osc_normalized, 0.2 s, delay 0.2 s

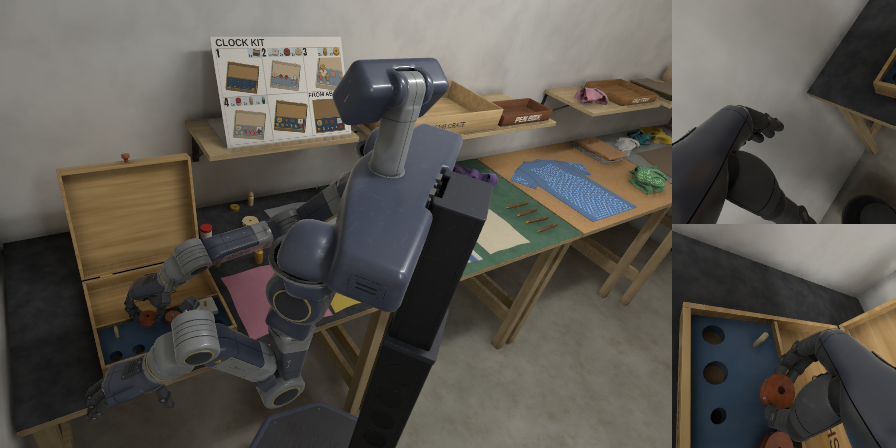R 500 128 67, 0 0 -100, 96 27 0, 31, tips 15 24 124, 23 70 125, 6 69 125, -10 43 56, -22 42 51. L 309 382 194, 0 -1 -100, -91 -42 0, 96, tips 15 12 123, 21 -106 124, 4 -106 125, -13 -107 122, -28 -104 102. Base. Camera -90 742 996, 21 -78 -59, -92 -36 15

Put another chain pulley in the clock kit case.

[0.003, 0.003, -0.029, 0.000, 0.000, 0.000, 0.67, 0.000, 0.000, 0.000, 0.000, 0.000, 0.000, 0.000, 0.000, 0.000, 0.000, 0.000, 0.000, 0.000, 0.000, 0.000, 0.000, 0.000, 0.000, 0.000, 0.000, 0.000, -1.00, 0.000, 0.000, 0.000, 0.000, 0.000, 0.000, 0.000, 0.000, 0.000, 0.000, 0.000, 0.000, 0.000, 0.000, 0.000, 0.000, 0.000, 0.000]
